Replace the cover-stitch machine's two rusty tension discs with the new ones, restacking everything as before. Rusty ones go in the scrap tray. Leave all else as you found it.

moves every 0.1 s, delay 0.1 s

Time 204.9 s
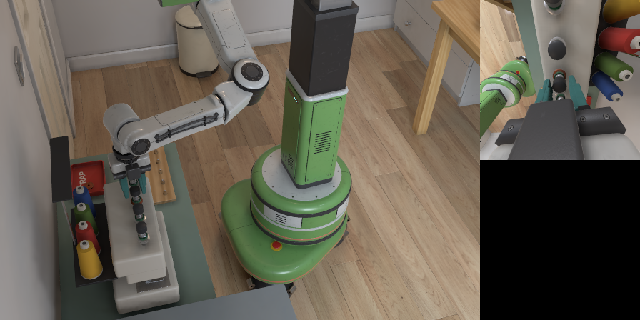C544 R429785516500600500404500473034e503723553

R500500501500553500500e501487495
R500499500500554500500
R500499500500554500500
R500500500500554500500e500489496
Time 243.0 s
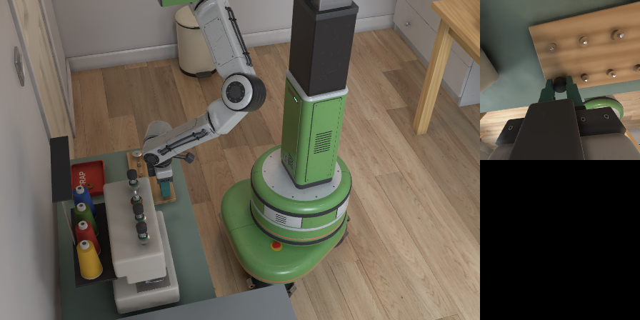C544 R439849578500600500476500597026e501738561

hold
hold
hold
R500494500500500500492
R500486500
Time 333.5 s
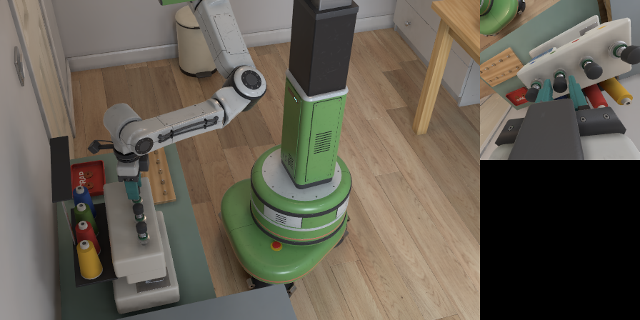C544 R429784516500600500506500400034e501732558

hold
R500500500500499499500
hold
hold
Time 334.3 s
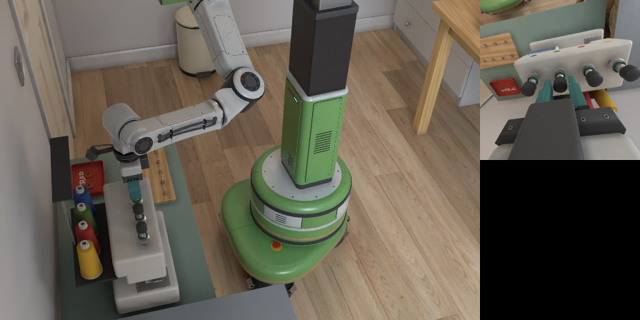C544 R429784516501600500525500403029e500733558

hold
R500500500
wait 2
R500500500500515501500
R500500500500530501500e505491496
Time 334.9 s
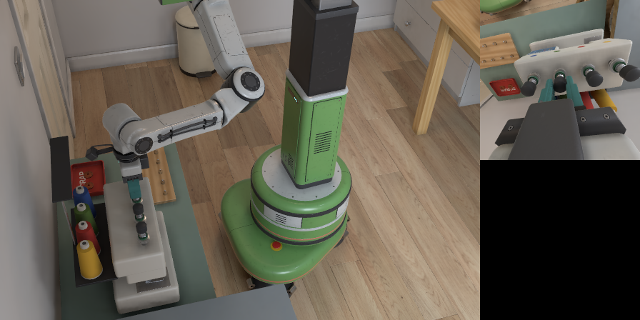C544 R429784516500600500522500403026e500733558

R500500500500542500500
R501500500500549500500
R501500500500553500500e505484493
R501500500500554500500
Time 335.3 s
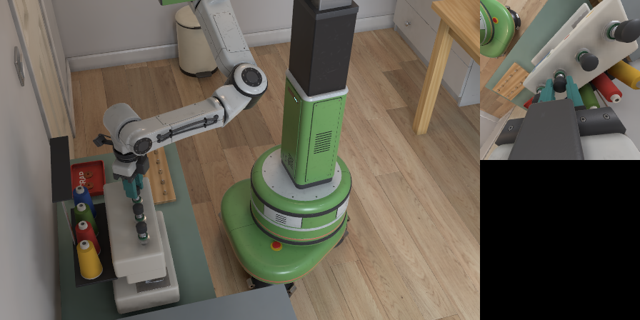C544 R429784516500600500459500409026e501729556

R501500500500554500500e503484493
R501500500500554500500
R501500500500553500500e502485494
R501500500500553500500
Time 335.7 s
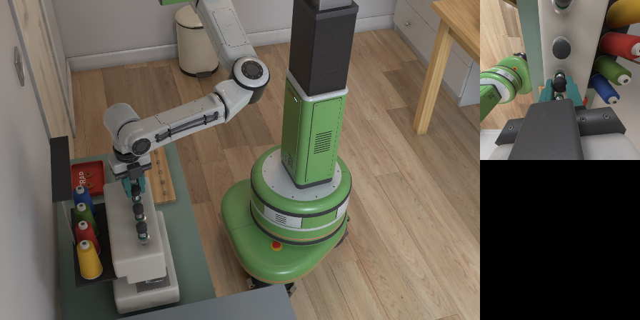C544 R429784516500600500406500465026e503722553

R501500499500554500500
R501500499500554500500e501487495
R501500499500554500500
R500500499500554500500
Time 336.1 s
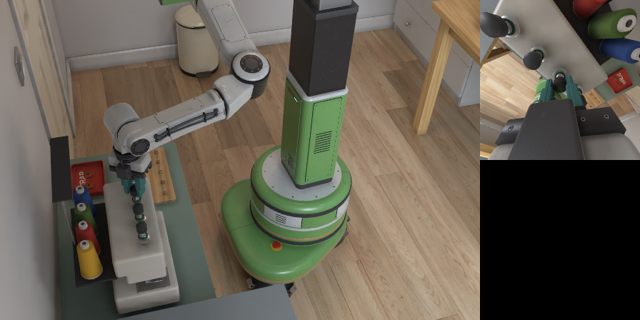C544 R429784516500600500409500542026e504717551

R500500499500554500500e500488496
R500501499500554500500
R500501499500553500500
R500501499500553500500e499489496
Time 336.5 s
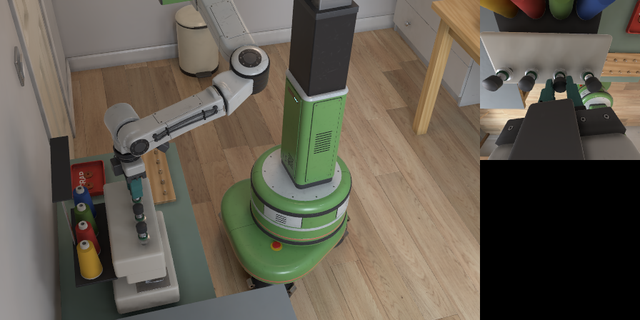C544 R429785516500600500466500594026e504712549

R500501499500554500500
R500501499500554500500
R500501499500554500500
R500501499500554500500e498490496
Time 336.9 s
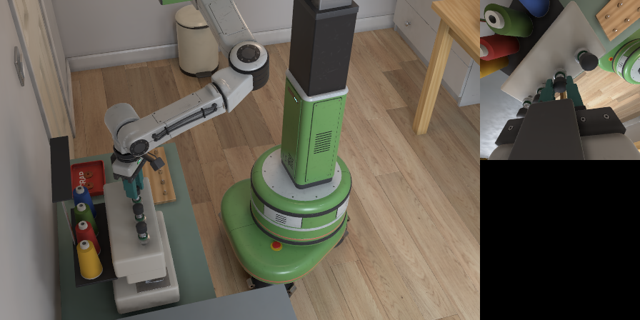C544 R429785516500600500542500591026e503708548

R500501499500554500500
R500501499500554499500
R500501500500553499500
R500501500500553499500e497492497
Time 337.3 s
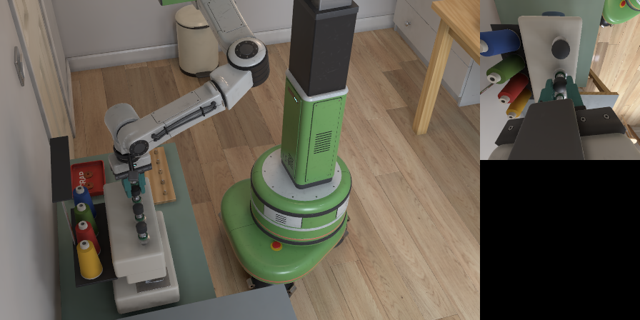C544 R429785516500600500594500533026e503705547

R500501500500554499500
R500501500500553499500
R500501500500546500500e498494498
R500501500500537500500
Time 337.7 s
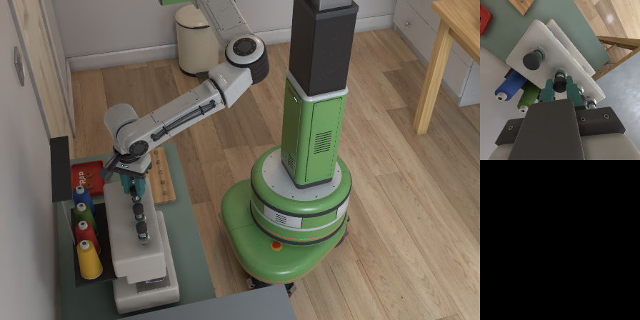C544 R429785516500600500591500459026e502702546

R500501500499522500500
hold
hold
hold
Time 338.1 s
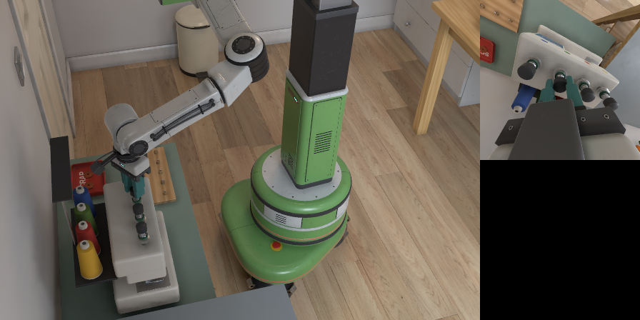C544 R429785516500600500577500436026e502701546

R500501500500500499510
R500501500500500499508
hold
R500501500499499500500
hold
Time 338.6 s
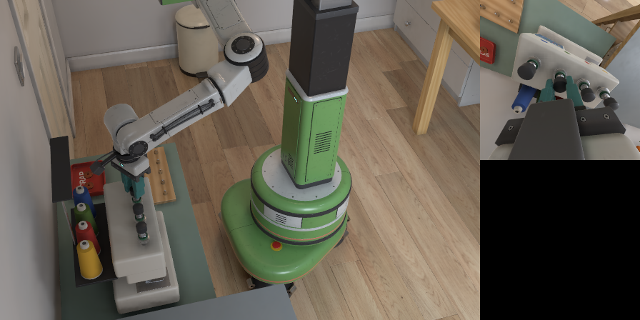C544 R429785516500600501576500435026e502701546

hold
hold
hold
R500499500500486500500
R500499500500470500500
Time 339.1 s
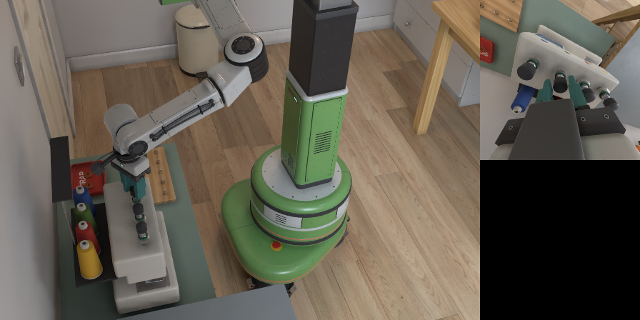C544 R429785516500600500577500436034e502701546

R500500500500458500500e501504501
R500500500500451500500
R500500500500447500500
R500500500500446500500e501506502
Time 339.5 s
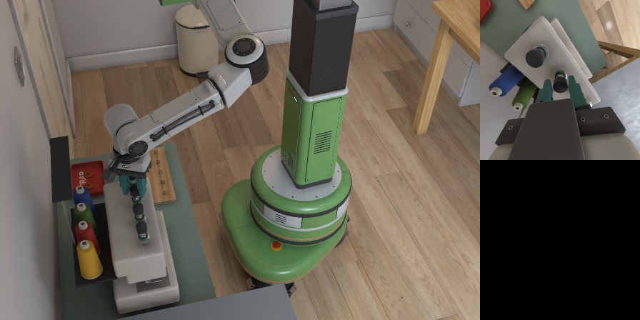C544 R429785516500600500599500487034e502703546

R500500500500446500500
R500499500500446500500
R500500501500446500500e501506502
R500500501500447500500
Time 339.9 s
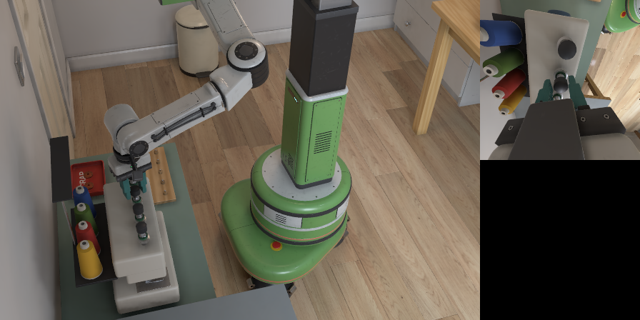C544 R429785516500600500579500562034e503706547

R500500500500447500500
R500500500500446500500e500508502
R501499500500446500500
R500499500500446500500
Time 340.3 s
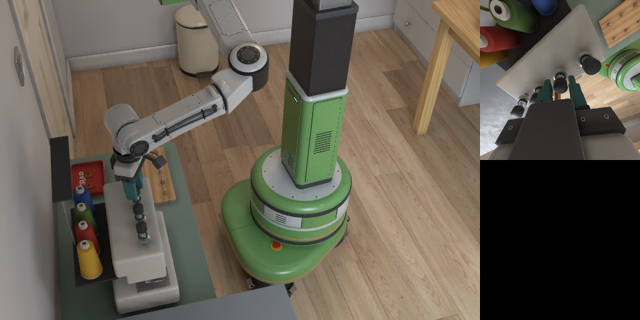C544 R429785516500600500512500599034e503709548

R500500500500446500500e500509503
R500500500500447500500
R501500500500447500500
R500500501500446500500e499510503
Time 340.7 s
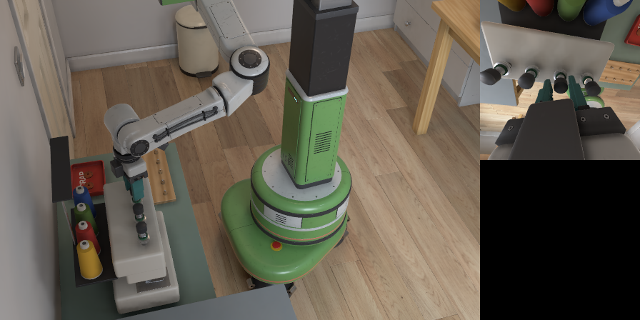C544 R429785516500600500438500578034e504713550

R500499500500446500500
R500499500500446500500
R500500500500446500500e498512504
R499500501500447500500
